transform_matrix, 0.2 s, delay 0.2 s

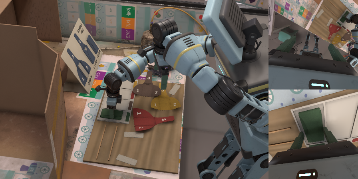R 578 -299 805, 1 0 -100, -28 -96 -1, 65. L 433 69 1325, 0 0 -100, 0 -100 0, 110. Base. Camera 735 1190 2251, -13 -75 -65, -99 16 3
right matrix: 0.959 -0.284 0.009 0.578 -0.284 -0.959 0.004 -0.299 0.007 -0.007 -1.000 0.805; gripper: 0.065
left matrix: 1.000 0.003 0.000 0.433 0.003 -1.000 -0.001 0.069 0.000 0.001 -1.000 1.325; gripper: 0.110
base: 0.000 0.000 0.000

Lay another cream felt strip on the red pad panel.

right matrix: 0.982 0.187 0.007 0.575 0.187 -0.982 0.008 -0.261 0.008 -0.007 -1.000 0.827
left matrix: 1.000 0.003 0.001 0.433 0.003 -1.000 -0.001 0.069 0.001 0.001 -1.000 1.325
